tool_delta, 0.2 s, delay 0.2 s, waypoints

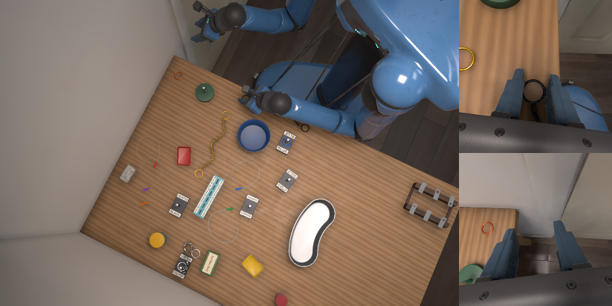R -128 1382 646, -58 80 14, 24 0 97, 46. L 41 1508 446, -49 80 34, 57 0 82, 31. Base. Camera 1526, -1 99 15, 100 1 0

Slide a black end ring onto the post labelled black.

R500500500 L512499485501500499488 B500500500
